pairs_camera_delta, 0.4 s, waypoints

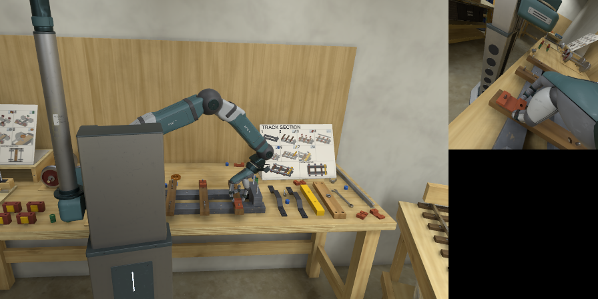R 61 215 1393, -2 99 11, -99 -1 -10, 13, tips 14 28 124, 15 68 125, 6 45 63. Base. Camera 781, 4 -93 -37

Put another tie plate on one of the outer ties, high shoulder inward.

position x=+0 y=+3 z=+1 rotation rx=+0.1 ry=+0.1 rz=+0.0 grip=-13 thumb thumb_x=-1 thumb_y=+0 thumb_z=+0 index index_x=+0 index_y=-1 index_z=+0 middle middle_x=+0 middle_y=+0 middle_z=+0 | base forward=+0 left=+0 turn_left=+0.0
